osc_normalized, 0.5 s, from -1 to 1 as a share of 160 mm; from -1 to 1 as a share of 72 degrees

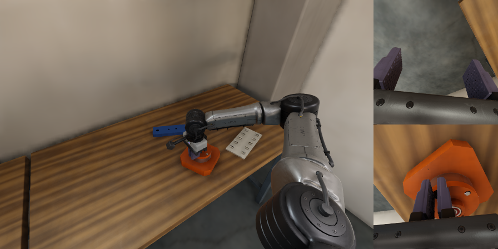R 278 -559 945, 0 0 -100, 75 -67 0, 9. L 517 82 1158, 0 0 -100, 0 -100 0, 94. Base. Head -75 40. Camera 182 -82 1518, 20 -74 -65, -97 -26 0

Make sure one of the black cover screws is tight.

[0.017, -0.023, -0.004, -0.003, 0.003, -0.304, 0.51, 0.000, 0.000, 0.000, 0.000, 0.000, 0.000, -1.00, 0.000, 0.000, 0.000, 0.000, 0.000]
